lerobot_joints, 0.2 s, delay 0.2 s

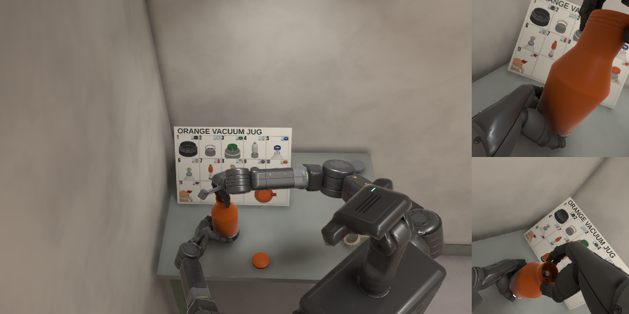R joints 68 15 -68 84 30 -94 74, 569 -48 203, -1 0 -100, 96 -28 -1, 40, tips 14 18 124, 24 73 125, 6 74 125, -10 43 56, -22 42 51. L joints 43 8 -46 43 99 -38 -12, 568 -39 25, -22 -78 -59, -96 26 1, 85, tips 15 2 125, 23 -99 126, 6 -98 126, -10 -43 56, -22 -42 51. Torso joints 374. Base. Camera -180 473 1418, 53 -41 -74, -65 -76 -4
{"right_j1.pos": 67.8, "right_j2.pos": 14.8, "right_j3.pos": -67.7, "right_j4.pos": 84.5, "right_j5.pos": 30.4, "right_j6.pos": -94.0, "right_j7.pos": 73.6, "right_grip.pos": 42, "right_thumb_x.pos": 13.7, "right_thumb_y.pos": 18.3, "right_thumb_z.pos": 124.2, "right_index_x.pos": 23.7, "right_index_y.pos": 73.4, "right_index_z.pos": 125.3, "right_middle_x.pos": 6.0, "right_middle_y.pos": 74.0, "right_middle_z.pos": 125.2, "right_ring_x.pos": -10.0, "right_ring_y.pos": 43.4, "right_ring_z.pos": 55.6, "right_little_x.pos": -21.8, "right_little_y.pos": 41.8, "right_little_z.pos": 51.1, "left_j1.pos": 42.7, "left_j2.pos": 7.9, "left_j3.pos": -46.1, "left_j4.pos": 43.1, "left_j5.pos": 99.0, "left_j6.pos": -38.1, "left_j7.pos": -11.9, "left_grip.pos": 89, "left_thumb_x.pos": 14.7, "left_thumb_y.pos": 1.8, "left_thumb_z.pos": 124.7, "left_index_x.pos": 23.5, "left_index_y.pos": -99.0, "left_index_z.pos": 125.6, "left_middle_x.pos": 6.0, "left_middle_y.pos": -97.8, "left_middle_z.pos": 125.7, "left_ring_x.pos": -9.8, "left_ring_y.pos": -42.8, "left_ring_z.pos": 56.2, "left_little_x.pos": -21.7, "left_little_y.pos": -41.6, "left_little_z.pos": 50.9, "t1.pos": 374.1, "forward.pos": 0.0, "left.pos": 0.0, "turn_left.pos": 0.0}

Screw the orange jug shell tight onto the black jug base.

{"right_j1.pos": 68.0, "right_j2.pos": 13.9, "right_j3.pos": -67.8, "right_j4.pos": 83.8, "right_j5.pos": 29.4, "right_j6.pos": -95.8, "right_j7.pos": 75.7, "right_grip.pos": 47, "right_thumb_x.pos": 14.0, "right_thumb_y.pos": 15.4, "right_thumb_z.pos": 124.5, "right_index_x.pos": 23.8, "right_index_y.pos": 75.5, "right_index_z.pos": 125.3, "right_middle_x.pos": 5.9, "right_middle_y.pos": 76.1, "right_middle_z.pos": 125.4, "right_ring_x.pos": -10.1, "right_ring_y.pos": 43.7, "right_ring_z.pos": 55.3, "right_little_x.pos": -21.4, "right_little_y.pos": 41.8, "right_little_z.pos": 51.2, "left_j1.pos": 42.3, "left_j2.pos": 8.2, "left_j3.pos": -46.5, "left_j4.pos": 44.0, "left_j5.pos": 98.4, "left_j6.pos": -36.8, "left_j7.pos": -10.6, "left_grip.pos": 73, "left_thumb_x.pos": 21.2, "left_thumb_y.pos": -29.2, "left_thumb_z.pos": 124.7, "left_index_x.pos": 22.3, "left_index_y.pos": -85.7, "left_index_z.pos": 127.7, "left_middle_x.pos": 5.6, "left_middle_y.pos": -80.6, "left_middle_z.pos": 124.6, "left_ring_x.pos": -10.0, "left_ring_y.pos": -42.6, "left_ring_z.pos": 56.0, "left_little_x.pos": -21.3, "left_little_y.pos": -41.6, "left_little_z.pos": 50.8, "t1.pos": 374.1, "forward.pos": 0.1, "left.pos": -0.1, "turn_left.pos": 0.0}
